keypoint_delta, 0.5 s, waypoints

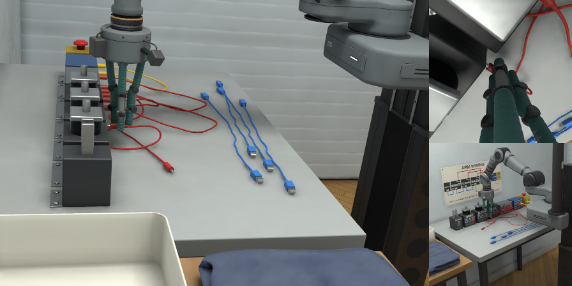R -151 442 1174, 0 100 0, -5 0 100, 18. Base. Camera 495, 4 37 93, 99 -10 0

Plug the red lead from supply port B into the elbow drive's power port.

R487500498500500504500500495 B500499500
